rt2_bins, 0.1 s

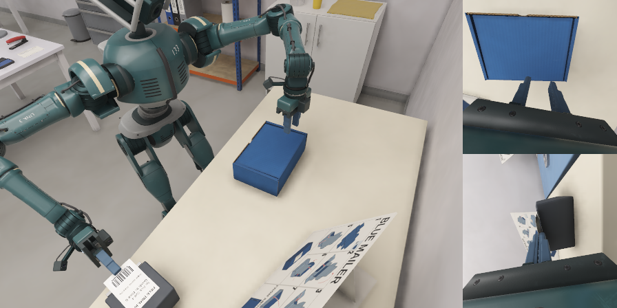R 496 -452 80, 99 13 -4, -4 -2 -100, 0. L 527 180 163, 0 0 -100, -6 100 0, 36. Base. Camera 934 -422 762, -54 45 -71, 69 72 -6

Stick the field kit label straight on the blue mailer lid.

0 128 128 128 128 128 128 255 128 128 128 128 128 128 171 128 128 128
